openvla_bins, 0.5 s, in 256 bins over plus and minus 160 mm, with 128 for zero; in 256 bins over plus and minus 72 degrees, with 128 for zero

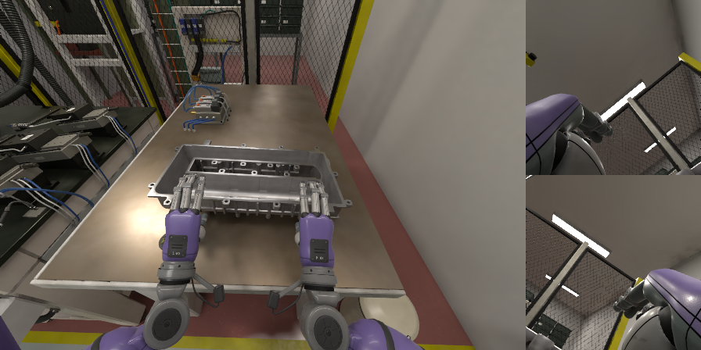R 94 76 433, 3 -41 91, 6 -91 -41, 96, tips 15 -12 123, 21 104 125, 4 106 125, -13 107 122. L -145 58 427, -2 -52 86, -7 86 51, 96, tips 15 12 123, 21 -105 125, 4 -106 125, -12 -107 122. Base. Head 3 45. Camera 1395, 0 -71 -70

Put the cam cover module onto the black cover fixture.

117 140 153 127 124 121 255 128 128 128 128 128 128 128 128 128 128 128 128 135 146 158 116 138 129 255 128 128 128 128 128 128 128 128 128 128 128 128 128 128 128 128 128
